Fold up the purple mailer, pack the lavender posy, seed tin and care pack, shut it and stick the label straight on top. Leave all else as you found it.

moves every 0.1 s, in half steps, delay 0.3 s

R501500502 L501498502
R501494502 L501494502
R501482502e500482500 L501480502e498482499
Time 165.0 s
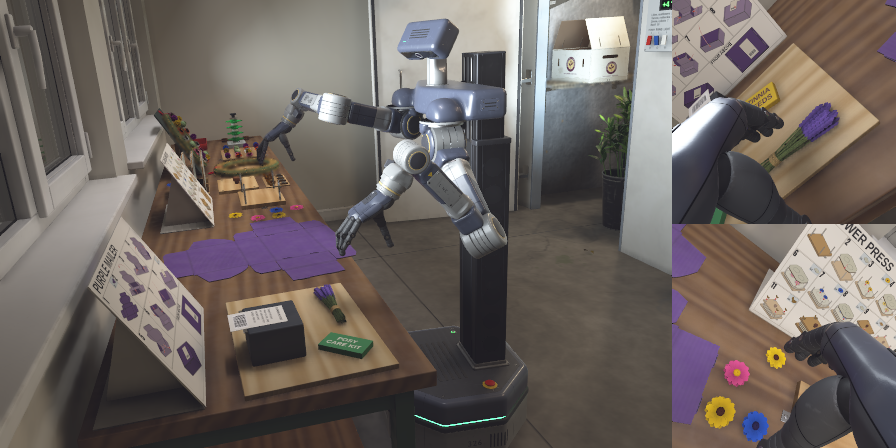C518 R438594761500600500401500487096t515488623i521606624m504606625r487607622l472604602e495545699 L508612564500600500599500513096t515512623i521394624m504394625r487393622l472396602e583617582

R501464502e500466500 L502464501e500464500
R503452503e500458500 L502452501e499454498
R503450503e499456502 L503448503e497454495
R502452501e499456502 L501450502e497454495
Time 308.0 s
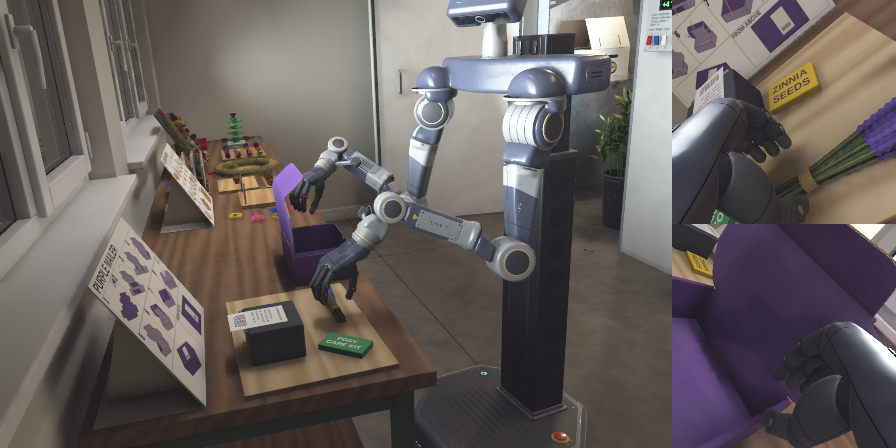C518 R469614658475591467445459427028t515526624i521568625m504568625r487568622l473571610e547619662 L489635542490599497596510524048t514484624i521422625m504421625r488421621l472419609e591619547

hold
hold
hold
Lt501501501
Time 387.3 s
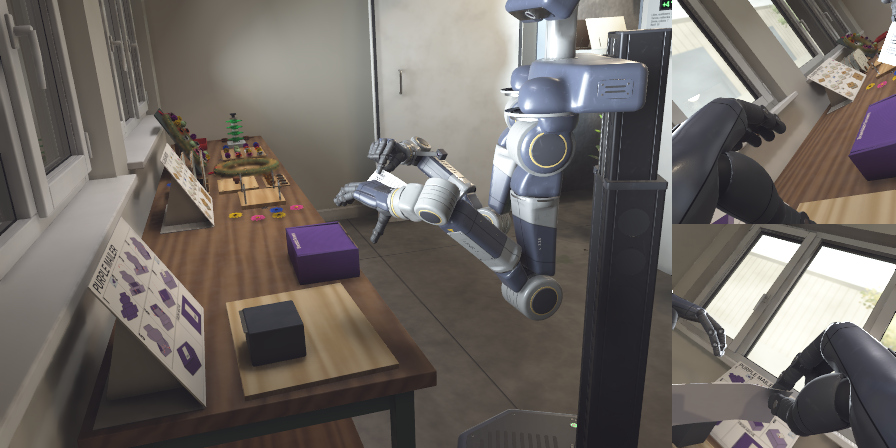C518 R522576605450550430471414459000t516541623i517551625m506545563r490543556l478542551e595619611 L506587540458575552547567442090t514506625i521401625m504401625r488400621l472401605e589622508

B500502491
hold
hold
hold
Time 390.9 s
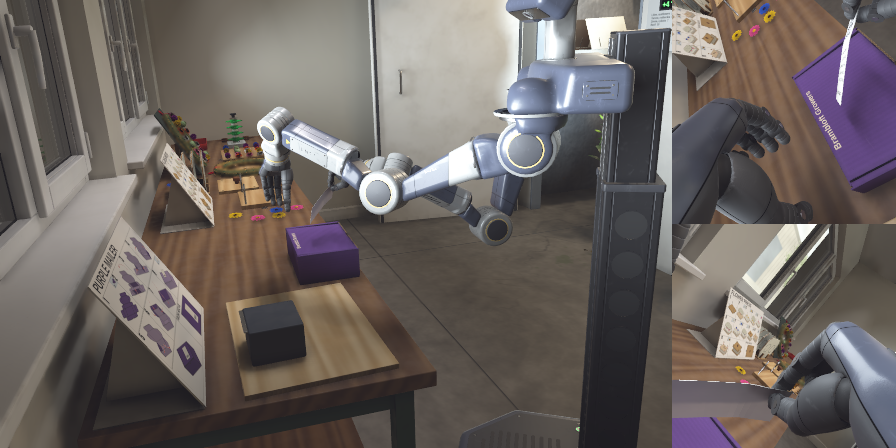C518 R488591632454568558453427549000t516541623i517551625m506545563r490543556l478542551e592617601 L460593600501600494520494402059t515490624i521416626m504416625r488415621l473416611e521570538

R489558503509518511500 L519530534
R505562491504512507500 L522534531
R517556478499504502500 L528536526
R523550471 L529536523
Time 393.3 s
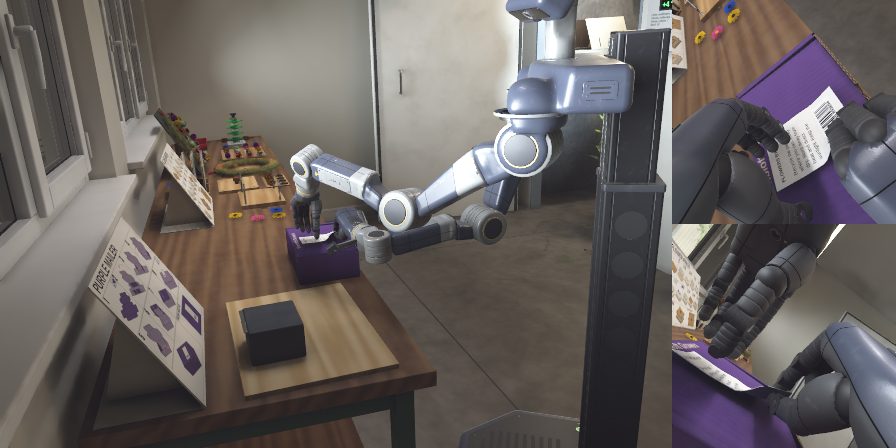C518 R491622622470557576479418553000t517541623i517551625m506545563r490543556l478542551e587614595 L476618617502600493520493402059t515490624i521416626m504416625r488415621l473416611e531585543

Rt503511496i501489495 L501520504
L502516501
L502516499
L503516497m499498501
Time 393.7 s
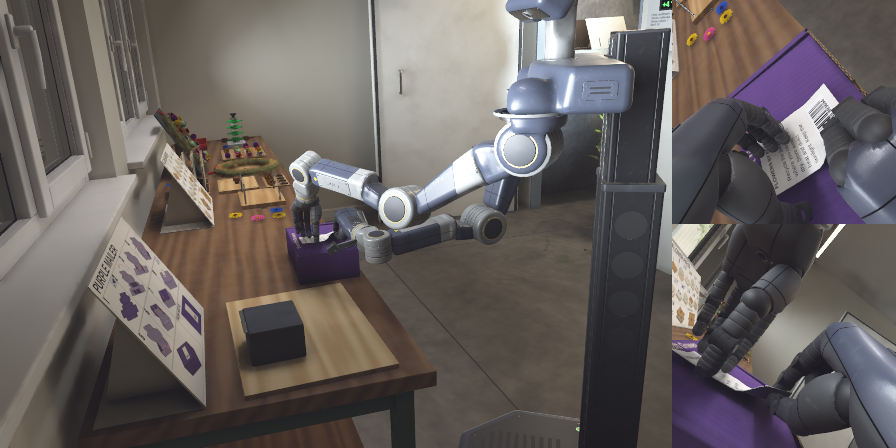C518 R491622622470557576479418553000t517541623i517551625m506545563r490543556l478542551e587614595 L475623619502600493517493402059t515490624i521416626m504416625r488415621l473416611e531584544

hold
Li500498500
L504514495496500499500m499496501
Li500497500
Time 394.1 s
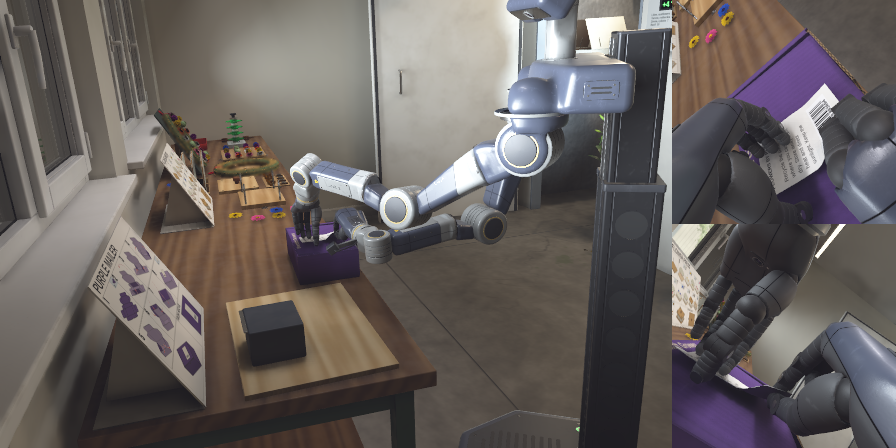C518 R491622622470557576479418553000t517541623i517551625m506545563r490543556l478542551e587614595 L475624620501600495517495402058t515490624i521417625m504418624r488415621l473416611e532584544

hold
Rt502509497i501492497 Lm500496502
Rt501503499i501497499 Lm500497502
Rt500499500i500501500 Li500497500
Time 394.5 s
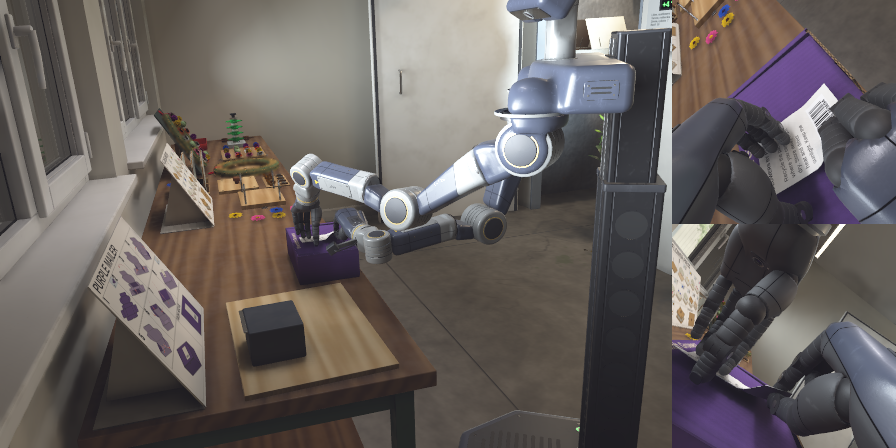C518 R491622622470557576479418553000t517541623i517551625m506545563r490543556l478542551e587614595 L475624620500600495517495402059t515490624i521417625m504416624r488415621l473416611e532585544

Rt500498500i500502500
Rt500496500i499503500
Rt500496500i499504500
Rt499490500i499510500m500499505r500498504l500499504
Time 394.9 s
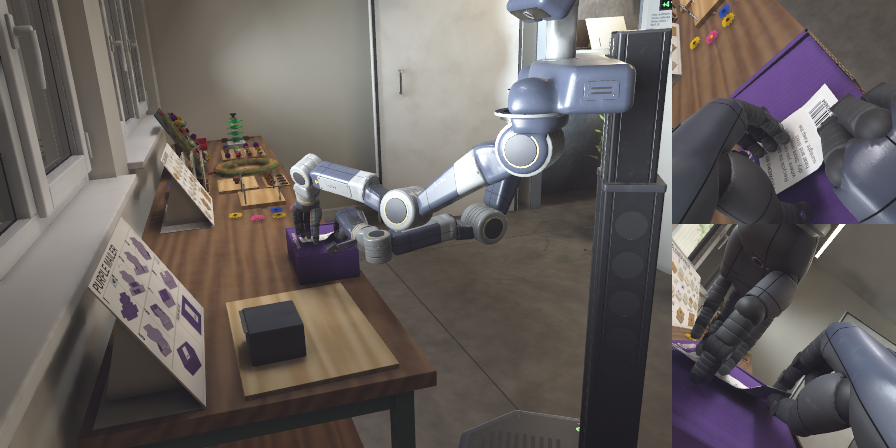C518 R491622622470557576479418553000t517539624i517552625m506545563r490543556l478542551e587614595 L475624619500600495517495402060t515490624i521415625m504415625r488415621l473416611e532585544

Rt498490500i499509500m500499504r500499503l500499503 Lm500497502
Rt497490500i499508500m500499508r500498507l501498506 Li500499500
Rt497494500r500499504l500499503
Rt497495500m500501504r500500504l500500503 L504514495i500502500
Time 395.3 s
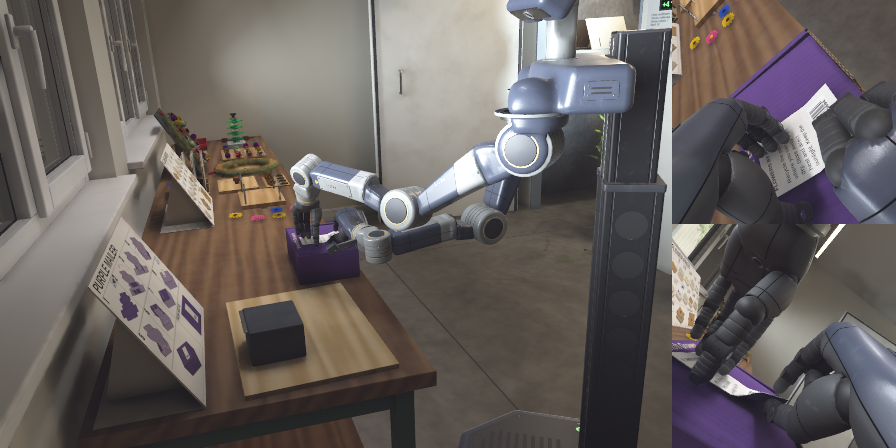C518 R491622622470557576479418553008t517529624i516560625m507544566r490542559l478541554e587614595 L475624620500600495517495402060t515490624i521414625m504416625r488415621l473416611e532585544

Rt497496501m500500502r500500502l500500502
Rt496497501m500500502r500500502 Lm500496502
Rr500500502
Rm500500502r500500502l501500501
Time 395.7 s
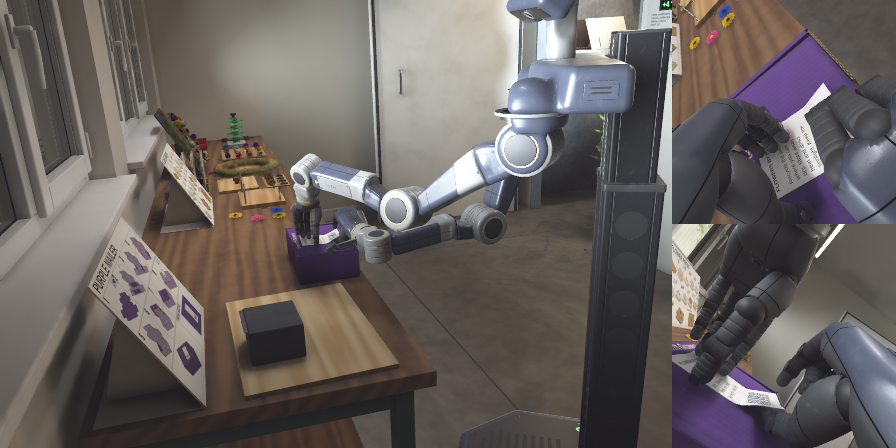C518 R491621622470557576479418553013t517526624i515564625m507544572r490541563l478540557e586614595 L475624620500600495517495402060t515490624i521415625m504416625r488415621l473416611e532585544

Rr500499501
Rt497498500r500499501
Lm500495502
hold
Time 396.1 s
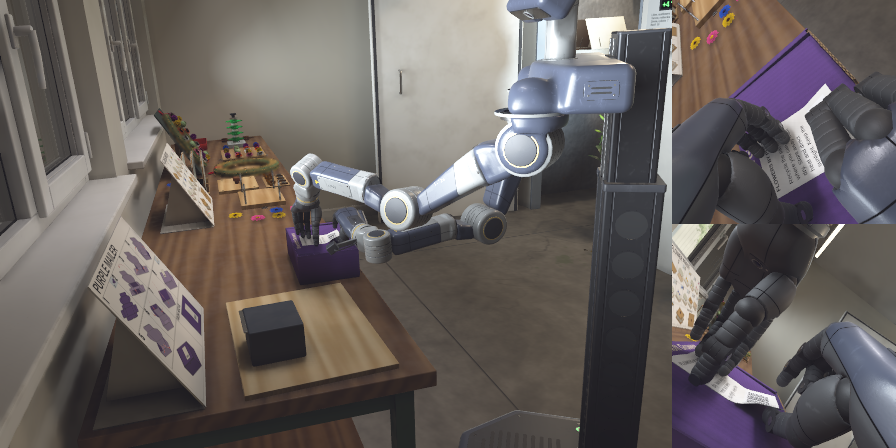C518 R491621622470557576479418553013t515527624i515564625m507543574r490541566l479539559e586614595 L475624620500600495517495402059t515490624i521416625m504416625r488415621l473416611e532585544

R504498495502496494500
R507496490505494489500t499498501
R509496484t499499501 Lm500495501
R507498483t502502500
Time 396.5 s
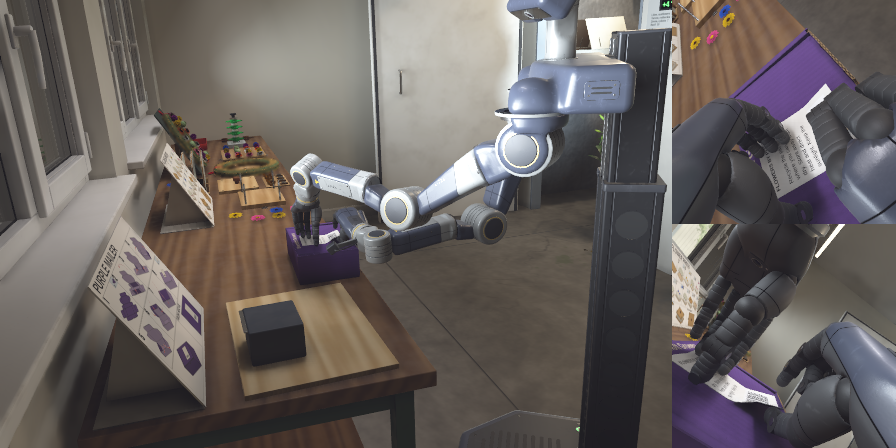C518 R491621622470557576477418553013t513527624i515564625m507543574r490540566l479539559e587614596 L475623620500600495517495402059t515490624i521416625m504416625r488415621l473416611e532585544

R507498483
R511498482500498500500t502504500
R530494481500494500500
R549490487500488500500
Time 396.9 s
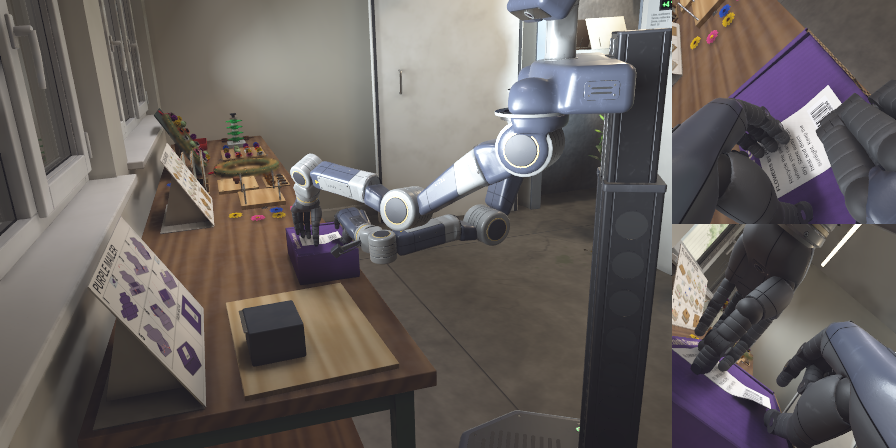C518 R493621619471557577474418551013t513526625i515564625m507543574r490540566l479539559e588614595 L475624620500600495517495402060t515490624i521416625m504416625r488415621l473416611e532585544

R562482507500480500500
R567476529500472500500
R567474542500468500500
R567472544500468500500 Lm500495502
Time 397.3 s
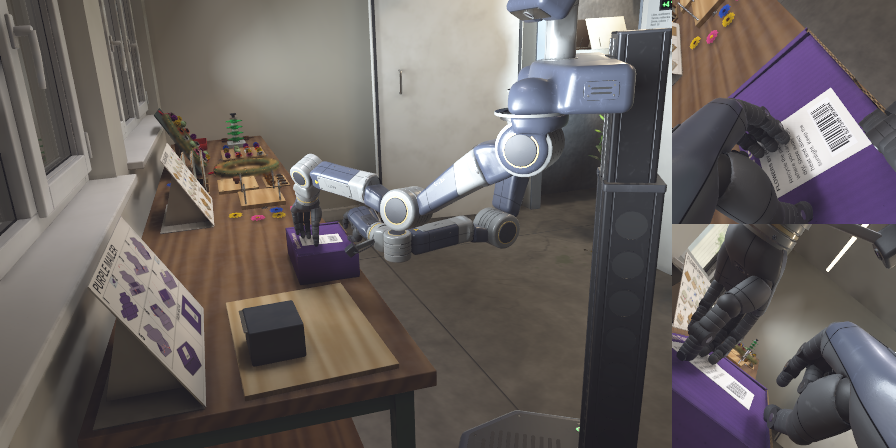C518 R502618616464557574469418548010t515530625i515564625m507543574r490540566l479539559e600619599 L475624619500600495517495402060t515490624i521416625m504415625r488415621l473416611e532585544

R567470544500470500500
R562470540501472502500
R539480525501482502500
hold
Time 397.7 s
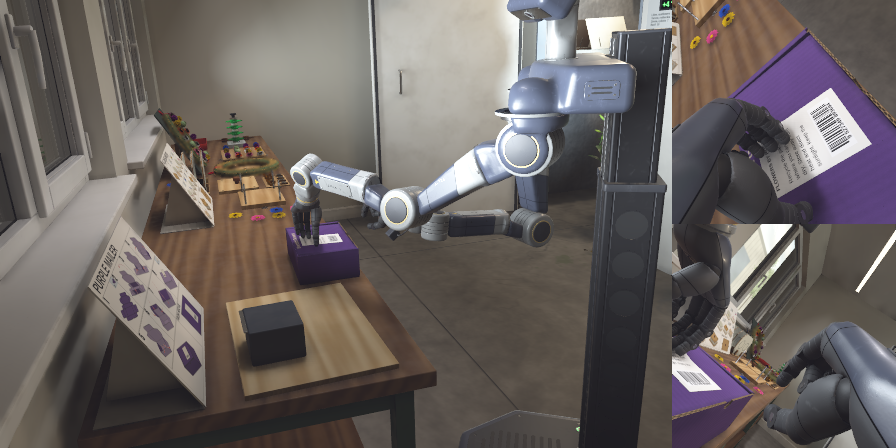C518 R515614624449558564458419541010t515530625i515564625m507543574r490540566l479539559e621622607 L475624620500600495517495402060t515490624i521416625m504416625r488415621l473416611e532585544

Lm500495502
hold
R500500500
hold
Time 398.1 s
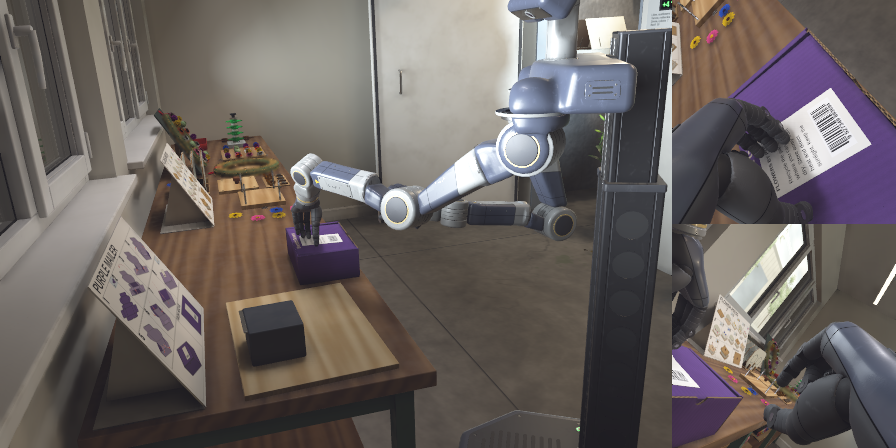C518 R521610628442557558455418535010t515530625i515564625m507543574r490540566l479539559e637620610 L475624620500600495517495402060t515490624i521416625m504416625r488415621l473416611e532584544

L504508495
L504494495
L507488481497494497500
L518490459498484499500
L519502455498482499500m500503499
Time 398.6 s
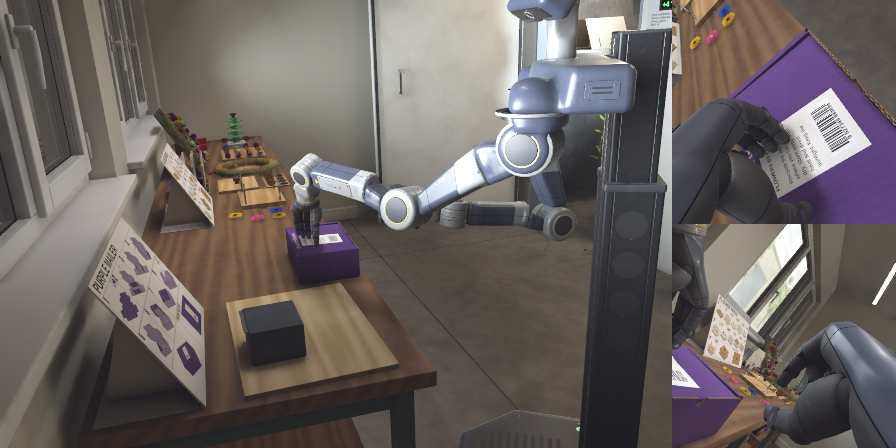C518 R521610628442557558455418536010t515530625i515564625m507543574r490540566l479539559e637620610 L475623619500600495517495402060t515490624i521416625m504415626r488415621l473416611e532584544

L511516474498490499500m500504498
L504520493
Lm500503499
L503504497m500503500
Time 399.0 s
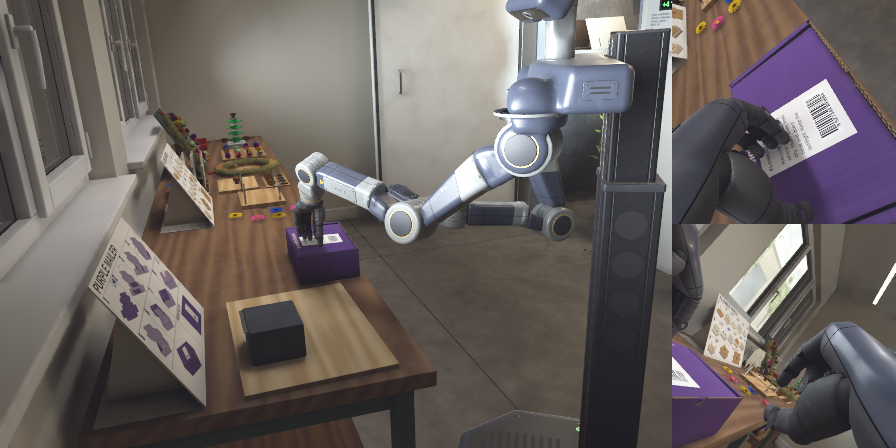C518 R521610628442557558455418536010t515530625i515564625m507543574r490540566l479539559e637620610 L478623612502600494527493404061t515490624i521416625m504413626r488415621l473416611e535593539

L503490497m500503501
L514484508
L538486534
L557496547500500500500m500499500
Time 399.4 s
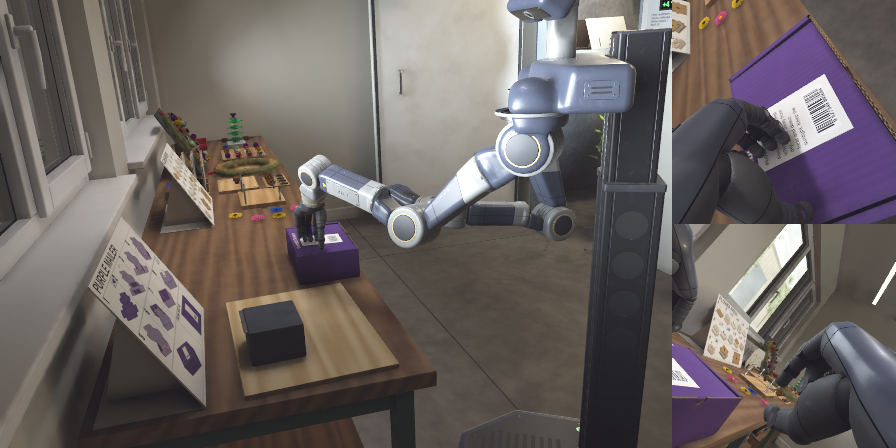C518 R521610628442557558455418536010t515530625i515564625m507543574r490540566l479539559e637620610 L478624612501600494527494404060t515490624i521416625m504414625r488415621l473416611e535593539

L563500551
L547508540
L520520518
L504520501
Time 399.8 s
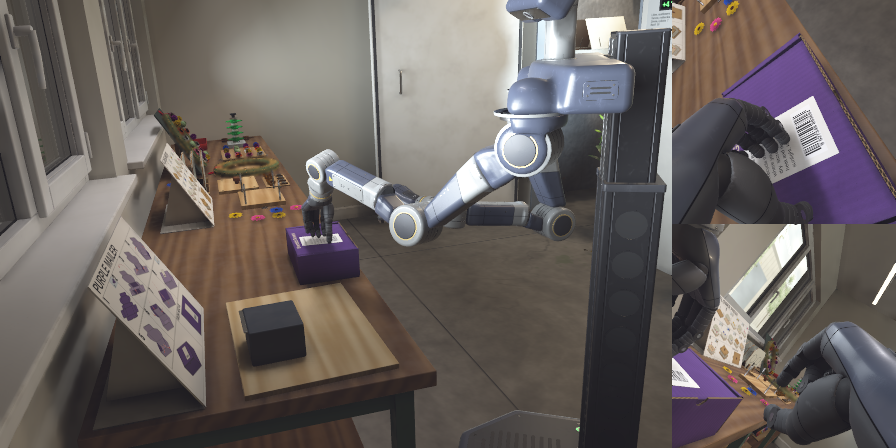C518 R521610628442557558455418536010t515530625i515564625m507543574r490540566l479539559e637620610 L485622618502600493527493404059t515490624i521416625m504417625r488415621l473416611e537593542

L501510496
L501502496
L501488496
L503482480
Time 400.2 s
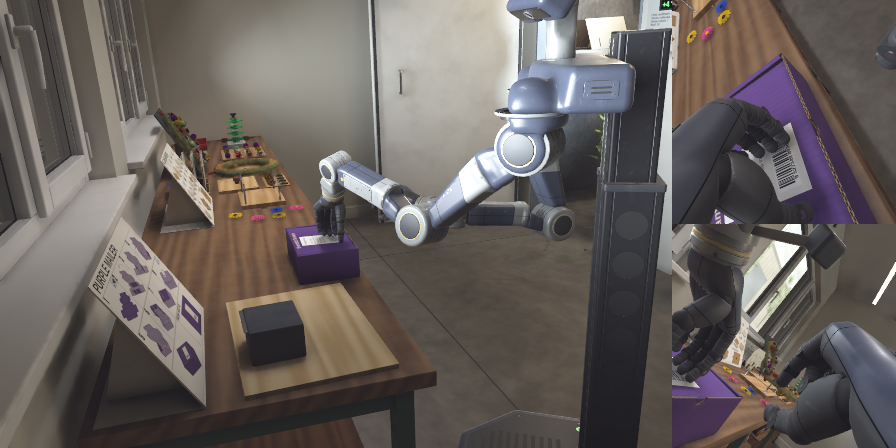C518 R521610628442557558455418536010t515530625i515564625m507543574r490540566l479539559e637620610 L491624624501600494527494404059t515490624i521416625m504416625r488415621l473416611e540594544

L511486453
L513502447
L508518471
L502522492
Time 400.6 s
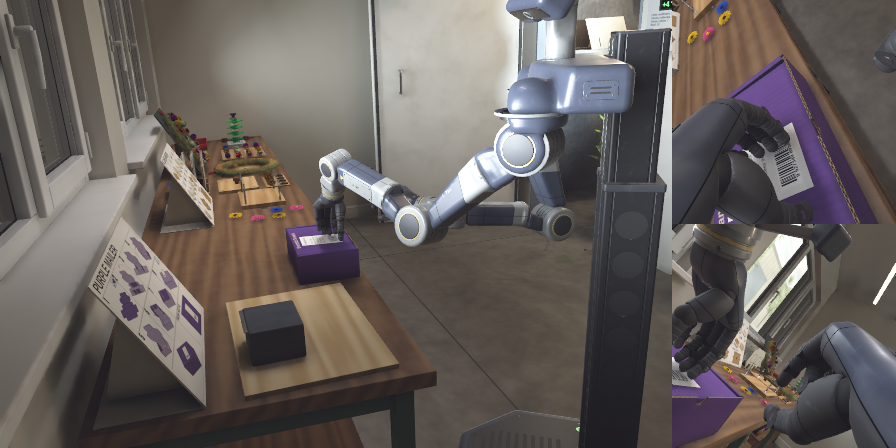C518 R521610628442557558455418536010t515530625i515564625m507543574r490540566l479539559e637620610 L491622623502600493527493404060t515490624i521416625m504415625r488415621l473416611e540595543

hold
hold
hold
Rt500495500i500504501 L501494498m500498501
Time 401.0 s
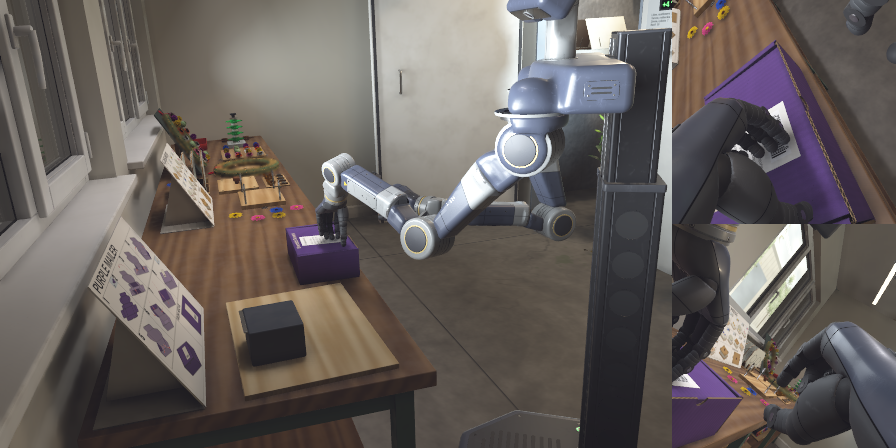C518 R521610628442557558455418536010t515530625i515564625m507543574r490540566l479539559e637620610 L492624616501600494527494404059t515490624i521416625m504417625r488415621l473416611e542600538

Rt500487500i500513501 L501476496i500499500
Rt501480499i500519500 L500444484502494501500
L501420467507486504500
Rt500491500 L503434445512478508500
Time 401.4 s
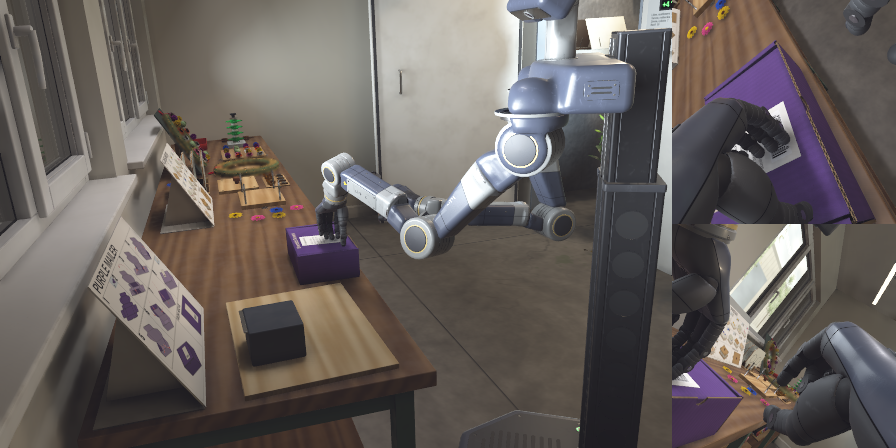C518 R521610628442557558455418536017t515525625i515569626m507543574r490540566l479539559e637620610 L492622616502600493527493404060t515490624i521416625m504415626r488415621l473416611e541599539

L501460428514472510500m500501500
L501474421514470508500
L501474423516470509500
L501474423516468511500
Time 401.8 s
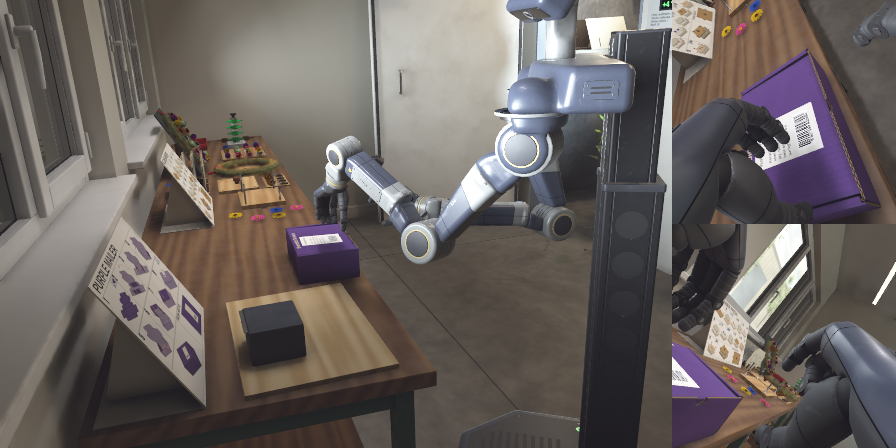C518 R521610628442557558455418536040t515509625i515584625m507543574r490540566l479539559e637620610 L492609605497600502542503409060t515490624i521416625m504415626r488415621l473416610e544604533

L501474423516468511500
L501474423516470509500
L501478430514472508500
L502486457509482507500
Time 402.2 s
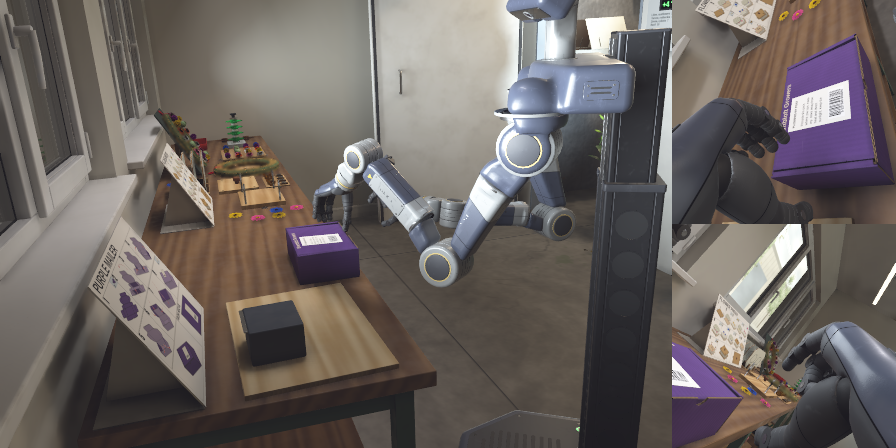C518 R521610628442557558455418536040t515509625i515584625m507543574r490540566l479539559e637620610 L492604590489599512559516421060t515490624i521416625m504416626r488415621l473416610e550611526

hold
hold
hold
hold
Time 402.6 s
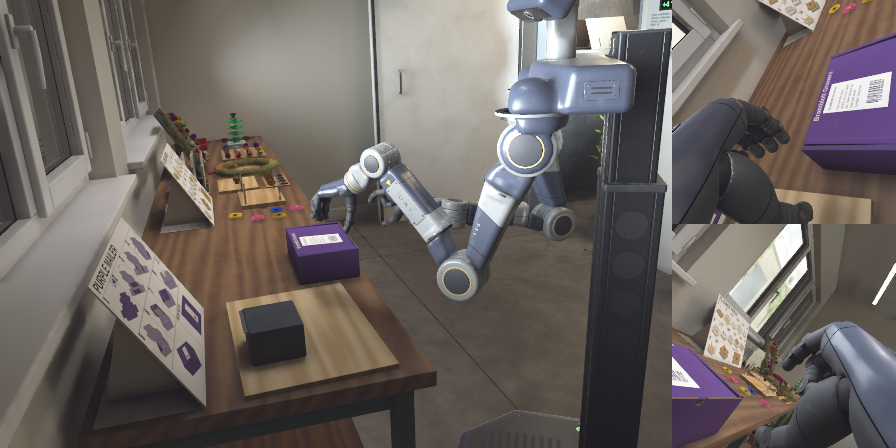C518 R521610628442557558455418536040t515509625i515584625m507543574r490540566l479539559e637620610 L491600579481596518570527434060t515490624i521416625m504416626r488415621l473416610e558616520

hold
hold
hold
hold
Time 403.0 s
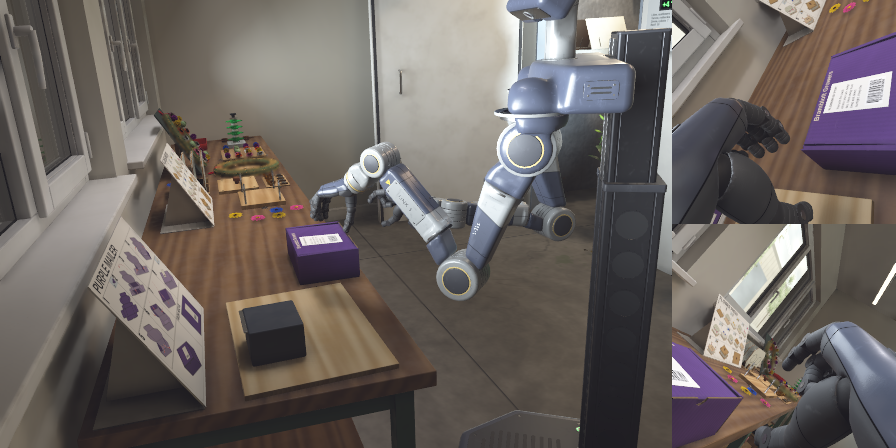C518 R521610628442557558455418536040t515509625i515584625m507543574r490540566l479539559e637620610 L491600579481597518570526434060t515490624i521416625m504416626r488415621l473416610e557616520

hold
hold
hold
hold
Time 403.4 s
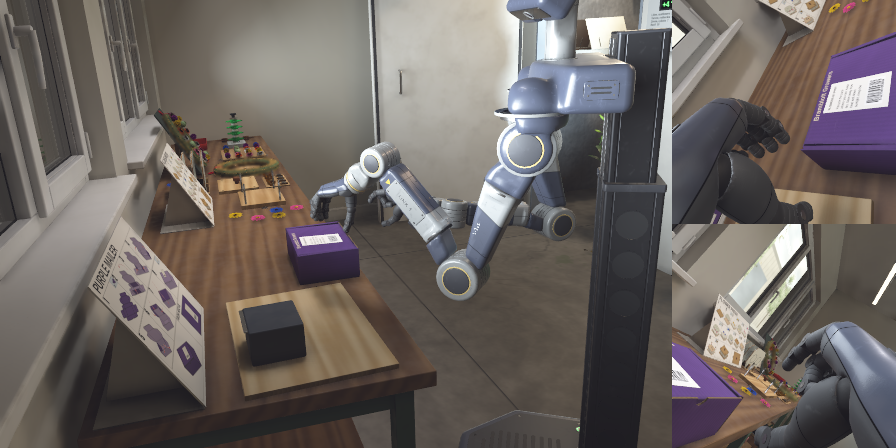C518 R521610628442557558455418536040t515509625i515584625m507543574r490540566l479539559e637620610 L491600579481597518570526434060t515490624i521416625m504416626r488415621l473416610e557616520

hold
hold
hold
hold
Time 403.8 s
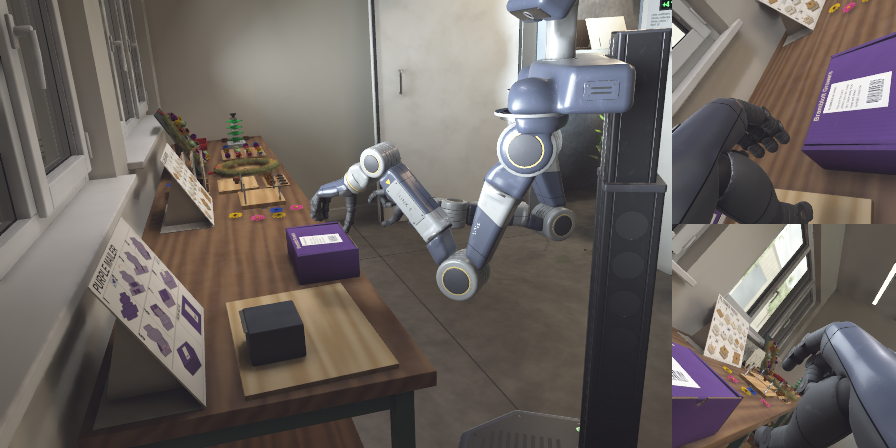C518 R521610628442557558455418536040t515509625i515584625m507543574r490540566l479539559e637620610 L491600579481597518570526434060t515490624i521416625m504416626r488415621l473416610e557616520

done
